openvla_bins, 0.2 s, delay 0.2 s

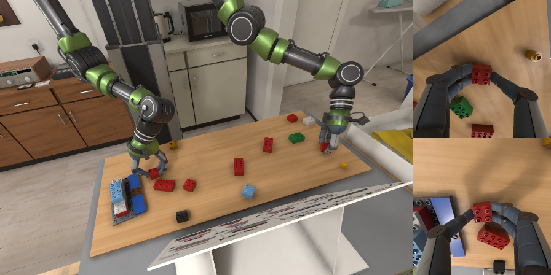R -183 116 691, 8 76 64, 90 -34 28, 25, tips 0 -21 144, 12 22 146, -12 22 146. L 421 30 712, 8 76 65, -27 64 -72, 25, tips 0 21 144, 12 -22 146, -12 -22 146. Camera 547, -9 -76 -64

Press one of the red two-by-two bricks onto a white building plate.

127 125 125 128 128 128 21 128 128 128 128 128 128 128 128 128 128 128 128 128 128 128 21 128 128 128 128 128 128 128 128 128
